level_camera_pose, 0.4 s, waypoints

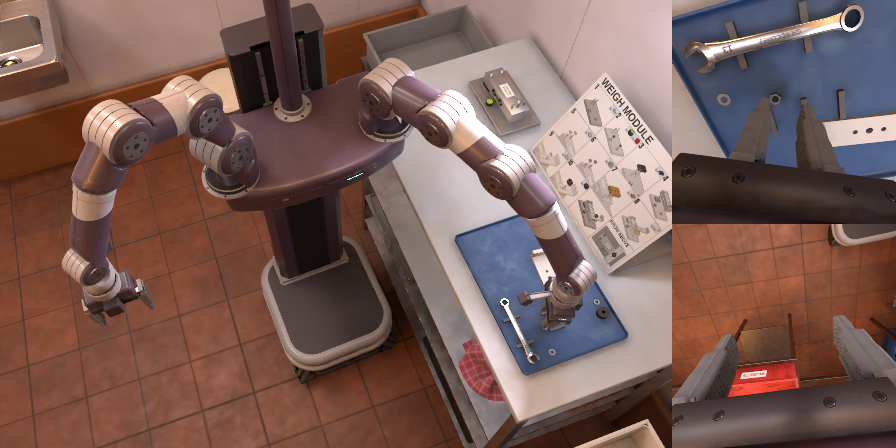R -502 1253 521, 0 100 0, 93 0 37, 94. L 446 1437 566, -1 100 2, 8 -2 100, 28. Base. Camera 1496, -4 87 50, 100 4 0
R374813380500600500593500537094 L612859392499600502508498600028 B500500500

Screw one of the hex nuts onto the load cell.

L612862389499600501508499600028
